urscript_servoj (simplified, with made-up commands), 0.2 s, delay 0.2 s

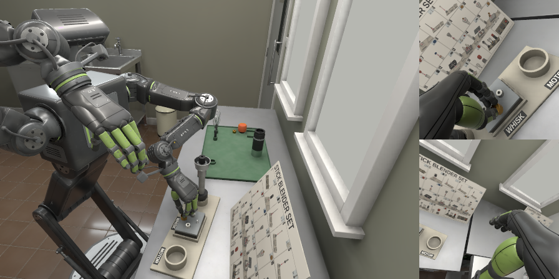R joints 2 137 28 116 120 -62 44, 392 -245 443, 0 0 -100, 100 0 0, 96, tips 15 -12 123, 21 106 124, 4 106 125, -13 107 122, -28 104 102. L joints 81 16 -103 114 39 -82 97, 415 -29 79, -1 0 -100, -99 16 1, 5, tips 15 -37 124, 23 -56 125, 7 -60 127, -10 -40 66, -21 -39 60. Torso joints 444. Base. Camera 709 -552 721, -32 80 -51, 92 39 3
right: servoj([0.0432, 2.3872, 0.4974, 2.0272, 2.0909, -1.0816, 0.7689])
right: rq_move(0)
right: set_thumb([0.015, -0.012, 0.123])
right: set_index([0.021, 0.106, 0.124])
right: set_middle([0.004, 0.106, 0.125])
right: set_ring([-0.013, 0.107, 0.122])
right: set_little([-0.028, 0.104, 0.102])
left: servoj([1.4220, 0.2847, -1.7952, 1.9979, 0.6791, -1.4388, 1.6974])
left: rq_move(241)
left: set_thumb([0.015, -0.037, 0.124])
left: set_index([0.023, -0.056, 0.125])
left: set_middle([0.007, -0.060, 0.127])
left: set_ring([-0.010, -0.040, 0.066])
left: set_little([-0.021, -0.039, 0.060])
set_torso([0.444])
set_base([0.000, 0.000, 0.0000])

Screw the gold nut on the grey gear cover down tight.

right: servoj([0.0420, 2.3893, 0.4980, 2.0294, 2.0902, -1.0789, 0.7724])
left: servoj([1.3467, 0.0875, -1.7164, 1.8221, 0.7868, -1.8603, 2.1689])
left: rq_move(246)
left: set_thumb([0.015, -0.038, 0.124])
left: set_middle([0.007, -0.057, 0.126])
left: set_ring([-0.010, -0.041, 0.066])
set_torso([0.445])
set_base([0.000, 0.000, -0.0002])
